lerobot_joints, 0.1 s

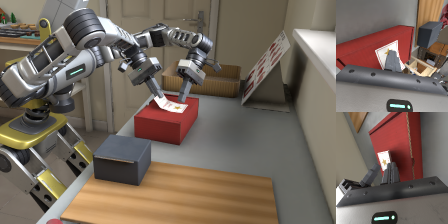R joints 129 -3 -104 103 -90 90 17, 409 38 111, 62 -23 -75, -77 2 -64, 0. L joints 109 30 -101 76 139 -75 17, 490 42 109, -15 -58 -80, -36 -72 59, 0. Torso joints 221. Base. Camera 731 -890 480, -27 87 -40, 95 31 2
{"right_j1.pos": 128.9, "right_j2.pos": -2.5, "right_j3.pos": -103.6, "right_j4.pos": 103.5, "right_j5.pos": -90.4, "right_j6.pos": 89.6, "right_j7.pos": 17.1, "right_grip.pos": 0, "left_j1.pos": 109.1, "left_j2.pos": 29.5, "left_j3.pos": -101.4, "left_j4.pos": 75.9, "left_j5.pos": 138.9, "left_j6.pos": -74.5, "left_j7.pos": 17.2, "left_grip.pos": 0, "t1.pos": 221.0, "forward.pos": 0.0, "left.pos": 0.0, "turn_left.pos": 0.0}

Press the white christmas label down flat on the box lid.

{"right_j1.pos": 128.4, "right_j2.pos": -2.7, "right_j3.pos": -104.1, "right_j4.pos": 104.0, "right_j5.pos": -90.9, "right_j6.pos": 89.2, "right_j7.pos": 17.9, "right_grip.pos": 0, "left_j1.pos": 108.1, "left_j2.pos": 28.5, "left_j3.pos": -102.0, "left_j4.pos": 76.6, "left_j5.pos": 138.5, "left_j6.pos": -72.2, "left_j7.pos": 17.6, "left_grip.pos": 0, "t1.pos": 221.3, "forward.pos": -0.1, "left.pos": 0.1, "turn_left.pos": 0.0}
